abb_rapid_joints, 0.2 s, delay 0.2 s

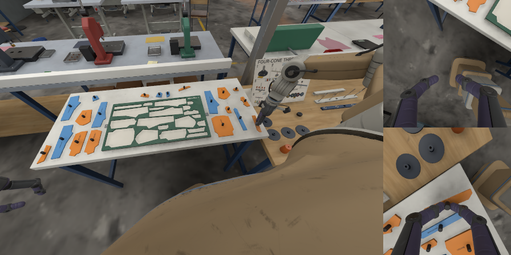R joints 94 80 -122 95 -62 -2 -21, 277 -544 49, 1 0 -100, -58 81 -1, 8, tips 0 -12 146, 0 12 146. L joints 122 55 -126 120 -72 10 -108, 330 363 184, 0 0 -100, 19 -98 0, 33, tips 0 25 146, 0 -25 147. Torso joints 567. Base. Head -28 56. Camera 80 -35 604, 49 -26 -83, -47 -88 0
T_ROB_R: MoveAbsJ [94.2,80.0,-121.7,95.0,-61.6,-2.0,-21.3], vmax, fine, tool0;
T_ROB_R: g_MoveTo 7.6;
T_ROB_R: Set_thumb [0.0,-11.8,145.6];
T_ROB_R: Set_index [0.0,12.4,146.2];
T_ROB_L: MoveAbsJ [121.9,54.6,-126.5,120.0,-72.5,10.0,-107.9], vmax, fine, tool0;
T_ROB_L: g_MoveTo 33.3;
T_ROB_L: Set_thumb [0.0,25.0,145.6];
T_ROB_L: Set_index [0.0,-24.9,146.7];
Set_torso [566.6];
Set_base [0.0,0.0,0.0];
Set_head [-27.9,56.0];

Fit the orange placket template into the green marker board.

T_ROB_R: MoveAbsJ [94.3,72.5,-115.3,106.2,-68.6,-5.1,16.8], vmax, fine, tool0;
T_ROB_R: g_MoveTo 0.0;
T_ROB_R: Set_thumb [0.0,-1.9,141.4];
T_ROB_R: Set_index [0.0,-2.4,139.9];
T_ROB_L: MoveAbsJ [121.8,54.6,-126.5,119.8,-72.5,10.0,-108.0], vmax, fine, tool0;
T_ROB_L: Set_thumb [0.0,25.2,145.7];
T_ROB_L: Set_index [0.0,-25.3,146.8];
